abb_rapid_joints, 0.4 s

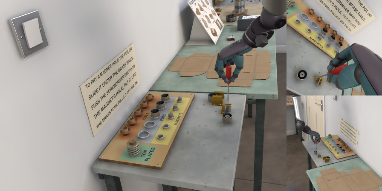R joints -8 43 -39 133 -48 -48 32, 432 -113 140, 9 -6 -99, 99 9 8, 5, tips 15 36 124, 24 53 125, 5 59 126, -10 43 56, -22 42 51. Torso joints 788. Base. Camera 242 772 554, 46 -77 -44, -88 -44 -15
MoveAbsJ [-8.3,42.7,-38.8,133.3,-47.9,-48.0,32.2], vmax, fine, tool0;
g_MoveTo 5.2;
Set_thumb [15.1,35.7,124.1];
Set_index [24.1,52.9,124.6];
Set_middle [5.5,58.9,125.6];
Set_ring [-10.5,42.6,55.9];
Set_little [-21.8,41.7,51.0];
Set_torso [788.3];
Set_base [0.0,0.0,0.0];

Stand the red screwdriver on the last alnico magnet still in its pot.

MoveAbsJ [-15.5,39.4,-37.8,135.8,-44.0,-42.1,33.2], vmax, fine, tool0;
g_MoveTo 0.0;
Set_thumb [14.1,44.5,121.2];
Set_index [23.0,50.9,124.6];
Set_middle [5.6,51.0,121.6];
Set_ring [-10.6,42.3,56.0];
Set_little [-21.1,40.9,51.6];
Set_base [0.2,0.0,0.0];
